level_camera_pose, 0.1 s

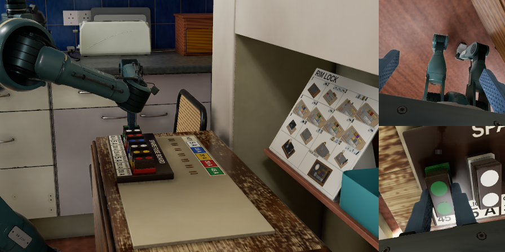R -199 481 1666, 0 100 0, 22 0 -98, 26. L -566 217 1678, 1 100 0, 80 0 -60, 110. Base. Camera 1294, 0 27 96, 100 -1 0
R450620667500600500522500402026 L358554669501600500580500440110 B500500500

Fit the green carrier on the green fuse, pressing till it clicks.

R450626667500600500522500402000 L359555670500600500580500440110
